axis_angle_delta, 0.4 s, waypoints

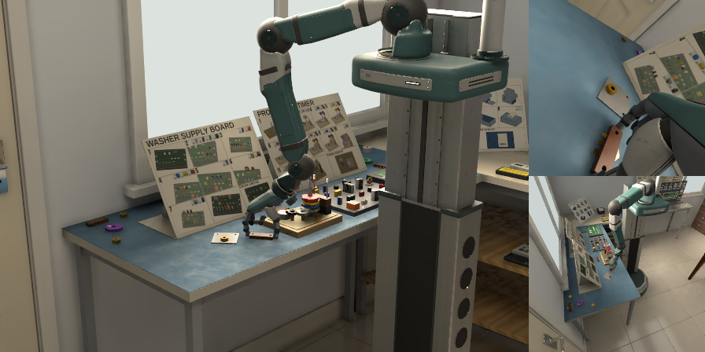R 219 -338 796, -9 -5 -99, 52 -85 0, 44, tips 16 7 124, 15 88 125, 6 44 71. Base. Camera 1635 1150 1625, -66 -69 -31, -72 69 -1

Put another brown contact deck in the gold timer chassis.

position: 0.1 0.2 0.0; rotation: -0.39 0.46 0.80 24.0; gripper: 4.1; thumb: 0.0 0.2 0.0; index: 0.0 -0.1 0.0; middle: 0.0 0.0 0.0
base: 0.0 0.0 0.0
